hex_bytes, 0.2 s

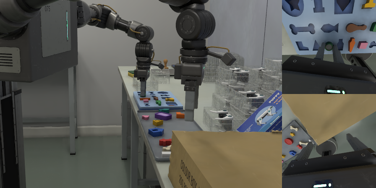R 130 248 926, 0 100 0, -22 0 -98, 110. L 17 409 1827, 0 100 0, -14 0 -99, 26. Camera 452, 0 22 98, 100 -2 0

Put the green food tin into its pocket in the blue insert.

8008008008008008000008007FE816800800800AC7
